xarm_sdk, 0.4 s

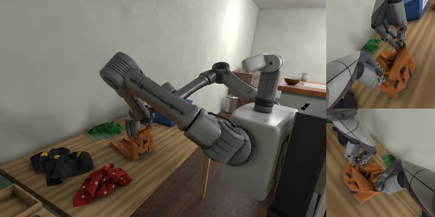R 663 -53 941, -8 0 -100, 90 43 -7, 0, tips 17 44 135, 26 56 136, 9 59 136, -11 51 132. L 653 64 909, -8 0 -100, -93 37 8, 0, tips 17 -41 134, 26 -55 136, 9 -55 136, -11 -51 131. Base. Camera -144 811 1426, 60 -74 -31, -76 -65 7
right.set_servo_cartesian([662.7, -52.7, 940.8, -175.8, -1.9, 115.4])
right.set_gripper_position(0)
right.move_thumb(17.4, 44.0, 135.2)
right.move_index(25.8, 56.0, 136.2)
right.move_middle(8.8, 58.9, 135.6)
right.move_ring(-11.4, 51.0, 131.8)
left.set_servo_cartesian([653.3, 64.2, 909.2, 175.7, -1.9, -111.4])
left.set_gripper_position(0)
left.move_thumb(17.1, -41.4, 133.9)
left.move_index(26.2, -55.5, 136.2)
left.move_middle(8.6, -54.9, 135.6)
left.move_ring(-11.5, -51.0, 131.0)
base.move(0.0, 0.0, 0.0)

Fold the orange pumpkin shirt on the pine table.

right.set_servo_cartesian([705.4, -52.5, 926.8, -173.9, -2.6, 115.3])
right.move_thumb(24.0, 88.9, 109.5)
right.move_index(18.7, 29.9, 122.3)
right.move_middle(5.5, 45.4, 128.7)
right.move_ring(-11.4, 50.8, 131.7)
left.set_servo_cartesian([688.5, 63.4, 901.1, 173.8, -2.5, -111.4])
left.move_thumb(23.1, -82.5, 111.7)
left.move_index(17.8, -28.4, 122.5)
left.move_middle(5.7, -41.1, 127.6)
left.move_ring(-11.4, -51.6, 131.7)
base.move(-0.1, 0.1, 0.0)
